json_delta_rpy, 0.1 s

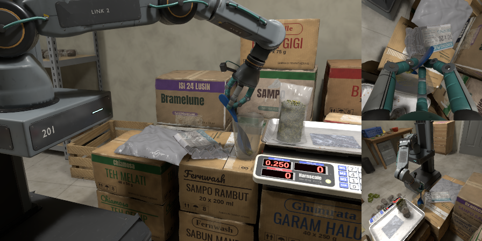R 472 473 578, -45 8 -89, 2 100 9, 11, tips 0 -17 147, 10 6 146, -10 7 146. Camera 658 -491 826, -35 89 -30, 93 36 -2

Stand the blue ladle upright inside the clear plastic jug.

{"arm": {"grip": 0.16}}
